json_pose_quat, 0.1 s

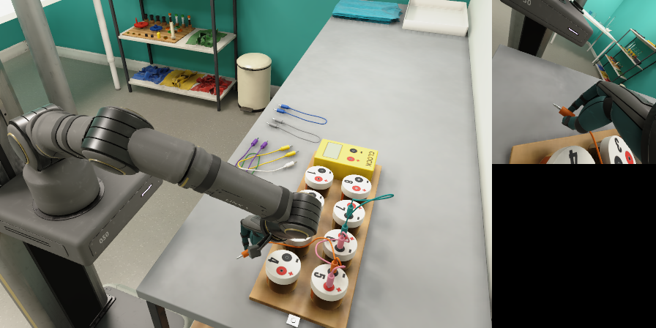R 462 66 70, -8 -11 -99, -79 61 0, 2, tips 13 29 104, 13 50 106, 6 38 54. Base. Camera 661 -414 730, -31 71 -63, 92 39 -1
{"arm": {"position": [0.462, 0.066, 0.070], "rotation": [0.059, 0.439, -0.896, 0.031], "gripper": 0.002, "thumb": [0.013, 0.029, 0.104], "index": [0.013, 0.050, 0.106], "middle": [0.006, 0.038, 0.054]}, "base": [0.000, 0.000, 0.000]}

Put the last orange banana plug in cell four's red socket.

{"arm": {"position": [0.464, 0.101, 0.107], "rotation": [0.006, 0.363, -0.932, 0.001], "gripper": 0.000, "thumb": [0.013, 0.037, 0.102], "index": [0.014, 0.042, 0.104], "middle": [0.006, 0.037, 0.053]}}
